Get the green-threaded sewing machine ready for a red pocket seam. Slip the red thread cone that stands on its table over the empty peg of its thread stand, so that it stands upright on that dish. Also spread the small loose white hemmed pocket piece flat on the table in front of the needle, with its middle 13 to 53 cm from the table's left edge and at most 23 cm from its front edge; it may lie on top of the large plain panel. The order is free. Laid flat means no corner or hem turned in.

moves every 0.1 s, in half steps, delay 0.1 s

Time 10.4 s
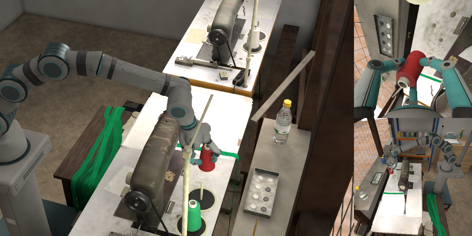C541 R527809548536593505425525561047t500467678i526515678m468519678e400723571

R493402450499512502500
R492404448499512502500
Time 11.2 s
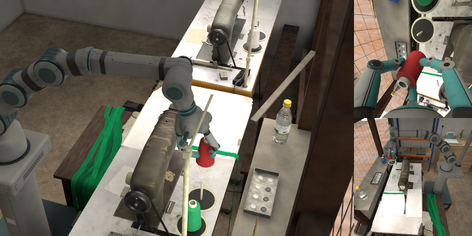C541 R522777517532595498438523575047t500467678i525515678m468519678e401724560

R488502425501508502500
R492500448500504500500
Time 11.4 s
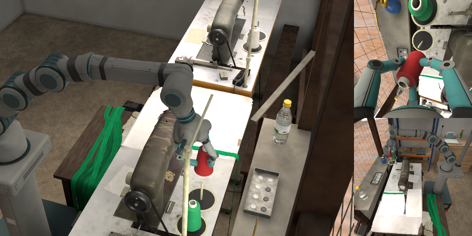C541 R520777509532595498440522577047t500467678i525515678m468519678e403727557

R498500476
R498498494498502501500
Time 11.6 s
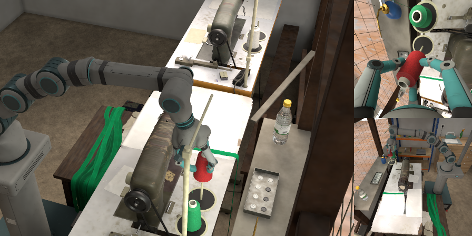C541 R520777505532595497440522577047t500467678i525515678m468519678e403728555

hold
hold
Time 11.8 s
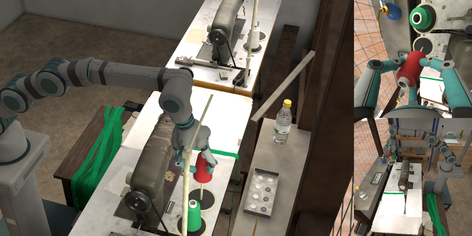C541 R520777505531595496441523577047t500467678i525515678m468519678e403728555

hold
hold
R498510499501504498500
